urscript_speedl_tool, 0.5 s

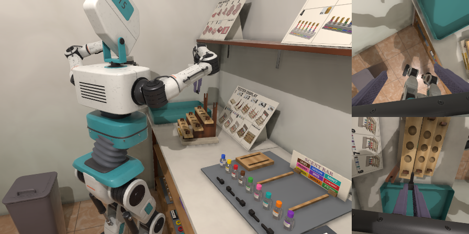R 130 342 1365, -5 98 19, -99 -1 -17, 13. L -328 292 1369, 0 100 0, 100 0 -8, 128. Base. Camera 1407, 0 36 93, 100 1 0

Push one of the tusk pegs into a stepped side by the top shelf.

speedl(in_tool([-0.099, -0.034, 0.081, 0.01, -0.01, 0.04]), a=5) # right
rq_move(255) # right
speedl(in_tool([0.000, 0.000, 0.000, 0.00, 0.00, 0.00]), a=5) # left
rq_move(0) # left
set_base([0.000, 0.000, 0.000])
